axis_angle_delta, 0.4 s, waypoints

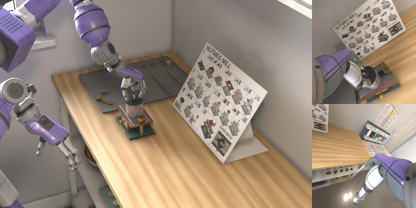R 458 -154 264, 0 0 -100, 100 0 0, 96, tips 15 -12 123, 21 106 124, 4 106 125, -13 107 122. L 448 398 140, 0 -3 -100, -71 -71 1, 23, tips 15 -21 124, 15 -74 125, 7 -44 74, -10 -40 66. Base. Camera 1096 -1062 1120, -30 79 -54, 93 36 0

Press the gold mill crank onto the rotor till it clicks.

right position: 0.0 0.0 0.0
left position: 0.0 0.0 1.7; gripper: 2.3; thumb: 0.0 0.0 0.0; index: 0.0 0.0 0.0; middle: 0.0 0.0 0.0; ring: 0.0 0.0 0.0
base: 0.0 0.0 0.0
